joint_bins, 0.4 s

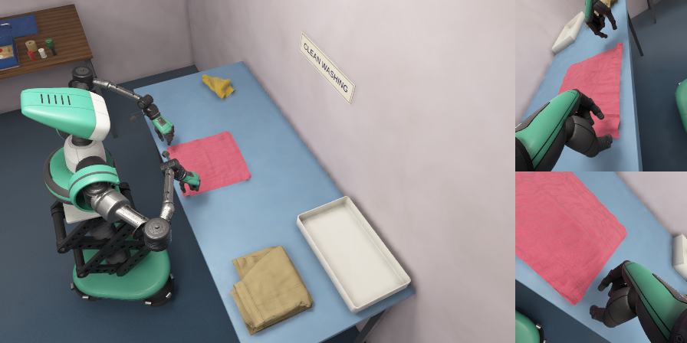R joints 91 64 -89 135 59 -79 69, 408 -153 871, -20 -2 -98, 98 7 -20, 17, tips 15 25 125, 15 69 126, 6 44 74, -10 40 66, -21 40 60. L joints 100 83 -101 131 93 -46 -18, 397 184 871, 0 0 -100, -48 88 0, 17, tips 14 -24 124, 15 -69 125, 6 -44 75, -10 -40 66, -21 -39 59. Torso joints 207. Base. Camera 208 -1248 2320, 28 57 -77, 91 -42 2

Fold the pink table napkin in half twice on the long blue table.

129 131 130 131 127 128 129 46 128 128 128 128 128 128 128 128 128 128 128 128 128 128 128 129 130 130 131 125 127 137 47 128 128 128 128 128 128 128 128 128 128 128 128 128 128 128 128 128 128 128
